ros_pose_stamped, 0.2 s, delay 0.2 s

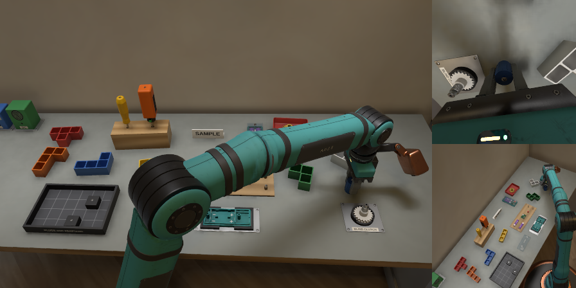R 770 282 24, 0 0 -100, 17 99 0, 31. Base. Camera 308 -332 846, 9 73 -68, 98 -17 -5
pose: {position: {x: 0.7703, y: 0.2822, z: 0.0245}, orientation: {x: -0.084, y: -0.996, z: -0.002, w: 0.001}}
gripper: {position: 0.0313}
base: {forward: 0.0000, left: 0.0000, turn_left: 0.000}

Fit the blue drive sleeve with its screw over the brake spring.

pose: {position: {x: 0.7697, y: 0.2773, z: 0.0579}, orientation: {x: -0.083, y: -0.997, z: -0.002, w: 0.001}}
gripper: {position: 0.0253}
base: {forward: 0.0000, left: 0.0001, turn_left: 0.000}
